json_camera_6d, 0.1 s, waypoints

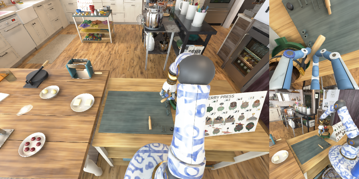R 228 54 819, 0 68 73, -58 -60 55, 9, tips 0 -18 145, 6 8 143, -4 9 142. Base. Camera 796, 0 -68 -74
{"arm": {"position": [0.228, 0.054, 0.819], "rotation": [-0.814, 0.425, -0.397, -0.581, -0.595, 0.554], "gripper": 0.009, "thumb": [0.000, -0.018, 0.145], "index": [0.006, 0.008, 0.143], "middle": [-0.004, 0.009, 0.142]}, "base": [0.000, 0.000, 0.000]}

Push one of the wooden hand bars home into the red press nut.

{"arm": {"position": [0.244, 0.034, 0.826], "rotation": [-0.924, 0.282, -0.260, -0.384, -0.682, 0.623], "gripper": 0.018, "thumb": [0.000, 0.009, 0.129], "index": [-0.019, -0.011, 0.119], "middle": [0.019, -0.010, 0.120]}, "base": [0.000, 0.000, 0.000]}
